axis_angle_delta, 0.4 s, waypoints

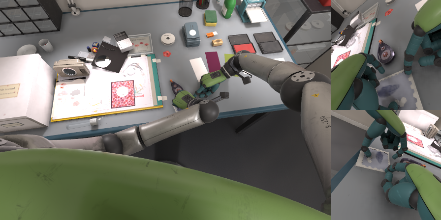R 508 -80 -13, -34 6 -94, -31 93 17, 0, tips 32 78 94, 29 110 121, 6 40 64, -10 38 59, -22 37 55. L 434 6 4, 5 5 -100, -69 -72 -7, 42, tips 15 -8 117, 15 -85 118, 7 -44 74, -10 -40 66, -22 -39 59. Camera 107 14 681, 39 9 -92, 23 -97 0

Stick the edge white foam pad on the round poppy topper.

right position: 0.0 -0.1 -0.5; rotation: -0.90 -0.43 0.07 1.2; thumb: 0.0 0.0 0.0; index: -0.3 -0.8 0.2; middle: 0.0 0.0 0.0; ring: 0.0 0.0 0.0; little: 0.1 0.0 0.1
left position: 0.2 0.3 -0.1; rotation: 0.84 -0.51 -0.20 0.2; gripper: 4.1; thumb: -0.1 0.0 0.0; index: 0.0 0.0 0.0; middle: 0.0 0.0 0.0; ring: 0.0 0.0 0.0; little: 0.0 0.0 0.0
